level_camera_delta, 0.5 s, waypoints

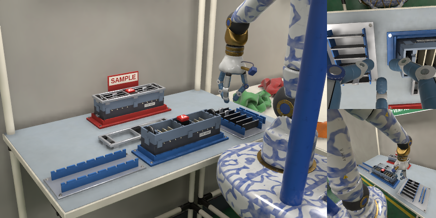R 233 421 1195, -3 100 0, -100 -3 -7, 27, tips 0 -22 146, 19 11 147, -19 11 146. Base. Camera 563, 1 37 93, 100 -2 0

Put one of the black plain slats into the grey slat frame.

R565511519499568498501i500500500m500500500 B500500500
